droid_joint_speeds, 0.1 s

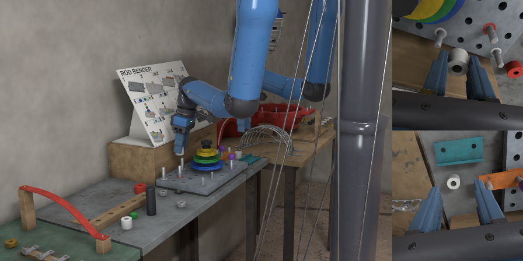R joints 10 -3 106 0 -104 -16, 413 -272 137, 0 0 -100, -11 99 0, 46. L joints -26 8 90 -8 -89 41, 486 50 117, 19 5 -98, -27 96 0, 28. Torso joints 823. Base. Camera -472 1233 546, 58 -78 -23, -80 -59 -2

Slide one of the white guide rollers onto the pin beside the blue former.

[-0.01, 0.00, 0.01, 0.00, 0.00, 0.01, 0.51, -0.08, 0.16, -0.29, 0.09, 0.20, -0.34, 1.00, 0.000, 0.000, 0.000, 0.00]
